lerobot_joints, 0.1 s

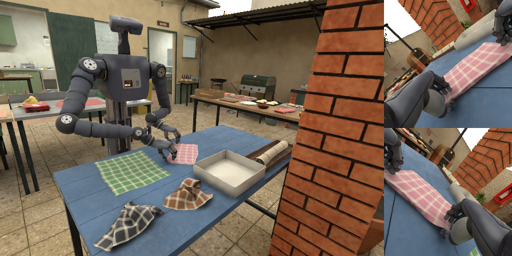R joints 36 35 -76 101 18 -26 31, 478 5 23, 22 26 -94, 60 73 34, 23, tips 15 28 125, 21 66 125, 4 66 125, -12 66 122, -27 68 109. L joints -12 24 -54 122 -53 -95 87, 330 166 21, 28 19 -94, -77 -53 -34, 23, tips 15 -28 124, 21 -66 126, 4 -66 125, -13 -66 122, -27 -68 110. Torso joints 764. Base. Camera 1220 -620 529, -65 69 -32, 72 69 4
{"right_j1.pos": 36.1, "right_j2.pos": 34.8, "right_j3.pos": -75.6, "right_j4.pos": 100.6, "right_j5.pos": 17.6, "right_j6.pos": -26.5, "right_j7.pos": 31.3, "right_grip.pos": 24, "right_thumb_x.pos": 14.8, "right_thumb_y.pos": 27.6, "right_thumb_z.pos": 124.8, "right_index_x.pos": 20.8, "right_index_y.pos": 65.8, "right_index_z.pos": 125.3, "right_middle_x.pos": 3.9, "right_middle_y.pos": 66.0, "right_middle_z.pos": 124.9, "right_ring_x.pos": -12.5, "right_ring_y.pos": 66.1, "right_ring_z.pos": 121.6, "right_little_x.pos": -27.4, "right_little_y.pos": 68.3, "right_little_z.pos": 109.0, "left_j1.pos": -11.9, "left_j2.pos": 24.5, "left_j3.pos": -53.6, "left_j4.pos": 122.0, "left_j5.pos": -52.8, "left_j6.pos": -94.6, "left_j7.pos": 86.8, "left_grip.pos": 24, "left_thumb_x.pos": 15.0, "left_thumb_y.pos": -27.6, "left_thumb_z.pos": 124.1, "left_index_x.pos": 21.1, "left_index_y.pos": -65.8, "left_index_z.pos": 125.6, "left_middle_x.pos": 3.9, "left_middle_y.pos": -66.3, "left_middle_z.pos": 125.3, "left_ring_x.pos": -12.6, "left_ring_y.pos": -66.3, "left_ring_z.pos": 121.6, "left_little_x.pos": -27.3, "left_little_y.pos": -68.1, "left_little_z.pos": 109.5, "t1.pos": 763.7, "forward.pos": 0.0, "left.pos": 0.0, "turn_left.pos": 0.0}

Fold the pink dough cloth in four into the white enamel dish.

{"right_j1.pos": 35.5, "right_j2.pos": 35.3, "right_j3.pos": -75.2, "right_j4.pos": 101.0, "right_j5.pos": 17.3, "right_j6.pos": -25.9, "right_j7.pos": 31.5, "right_grip.pos": 24, "right_thumb_x.pos": 14.8, "right_thumb_y.pos": 27.5, "right_thumb_z.pos": 124.9, "right_index_x.pos": 20.9, "right_index_y.pos": 65.8, "right_index_z.pos": 125.3, "right_middle_x.pos": 3.9, "right_middle_y.pos": 66.4, "right_middle_z.pos": 125.0, "right_ring_x.pos": -12.6, "right_ring_y.pos": 65.8, "right_ring_z.pos": 121.7, "right_little_x.pos": -27.3, "right_little_y.pos": 68.4, "right_little_z.pos": 109.0, "left_j1.pos": -12.1, "left_j2.pos": 24.3, "left_j3.pos": -53.9, "left_j4.pos": 122.1, "left_j5.pos": -53.2, "left_j6.pos": -94.9, "left_j7.pos": 86.7, "left_grip.pos": 25, "left_thumb_x.pos": 15.4, "left_thumb_y.pos": -26.3, "left_thumb_z.pos": 124.4, "left_index_x.pos": 21.1, "left_index_y.pos": -65.7, "left_index_z.pos": 125.7, "left_middle_x.pos": 4.0, "left_middle_y.pos": -67.0, "left_middle_z.pos": 125.7, "left_ring_x.pos": -12.7, "left_ring_y.pos": -66.4, "left_ring_z.pos": 121.7, "left_little_x.pos": -27.9, "left_little_y.pos": -67.6, "left_little_z.pos": 109.4, "t1.pos": 763.7, "forward.pos": 0.2, "left.pos": 0.0, "turn_left.pos": 0.0}
